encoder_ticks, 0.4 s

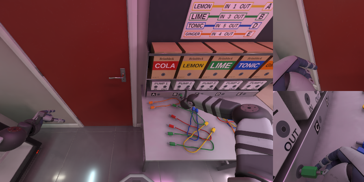R joints 94 41 52 78 35 36 66, 668 -360 42, 85 21 -49, -1 -91 -42, 17, tips 13 19 104, 12 61 105, 5 36 64, -8 34 58. L joints 138 112 66 139 76 30 -1, 407 407 192, 53 -37 -77, -58 -82 0, 61, tips 13 11 103, 13 -89 104, 5 -37 63, -9 -34 56. Torso joints 812. Base. Head 0 45. Camera 135 1 648, 71 0 -71, 0 -100 0
3119,2512,2640,2931,2449,2460,2802,17,13,19,104,12,61,105,5,36,64,-8,34,58,3623,3322,2798,3629,2909,2386,2032,61,13,11,103,13,-89,104,5,-37,63,-9,-34,56,812,0,0,2048,2049,2560

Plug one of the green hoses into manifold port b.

3122,2522,2631,2942,2435,2458,2789,13,13,19,104,13,54,104,5,36,63,-8,35,60,3623,3321,2798,3628,2909,2386,2032,61,13,10,103,13,-89,104,5,-36,63,-9,-33,56,812,0,0,2048,2049,2560
